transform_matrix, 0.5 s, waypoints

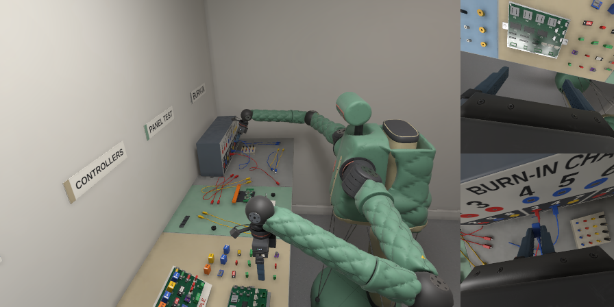R 793 -590 184, 42 0 -91, 0 -100 0, 15. L 457 699 256, 0 0 -100, 0 -100 0, 110. Base. Camera 341 1438 987, 23 -89 -40, -97 -20 -10
right matrix: 0.906 -0.003 0.423 0.793 -0.002 -1.000 -0.003 -0.590 0.423 0.002 -0.906 0.184; gripper: 0.015
left matrix: 1.000 0.001 -0.002 0.457 0.001 -1.000 0.001 0.699 -0.002 -0.001 -1.000 0.256; gripper: 0.110
base: 0.000 0.000 0.000

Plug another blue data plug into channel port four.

right matrix: 0.905 -0.005 0.425 0.797 -0.004 -1.000 -0.004 -0.590 0.425 0.002 -0.905 0.182; gripper: 0.000
left matrix: 1.000 0.001 -0.001 0.456 0.001 -1.000 0.001 0.699 -0.001 -0.001 -1.000 0.256
base: 0.000 0.000 0.001
